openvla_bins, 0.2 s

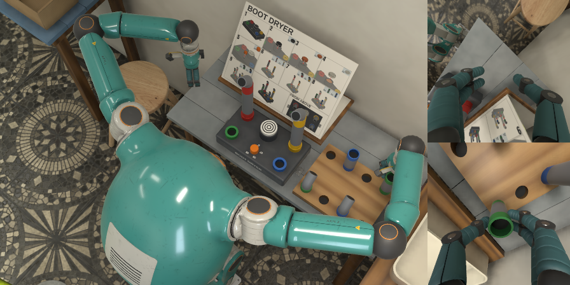R 559 118 1687, 6 44 90, -38 -82 43, 28, tips 0 -22 144, 12 23 146, -12 23 146. L -67 -234 1853, 6 45 89, -2 -89 45, 50, tips 0 34 145, 12 -33 146, -12 -33 147. Base. Camera 1701, -6 -44 -89

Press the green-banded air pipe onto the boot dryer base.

128 126 123 128 128 128 27 128 128 128 128 128 128 128 128 128 128 128 128 128 128 128 101 128 128 128 128 128 128 128 128 128 128 128 128
